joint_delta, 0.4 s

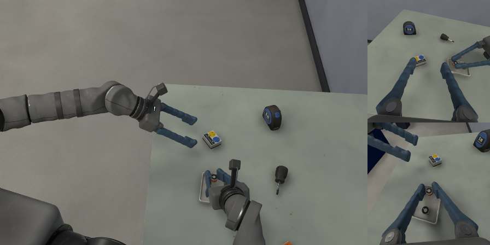R joints -9 52 -4 114 -130 44 -26, 531 -327 40, 72 41 -56, 50 -87 0, 19. L joints 62 6 -76 66 -103 38 -41, 627 -223 93, 24 -82 -52, -96 -27 0, 72. Camera -141 -397 1047, 63 16 -76, 30 -95 4

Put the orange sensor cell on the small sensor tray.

R500494494492500493495494
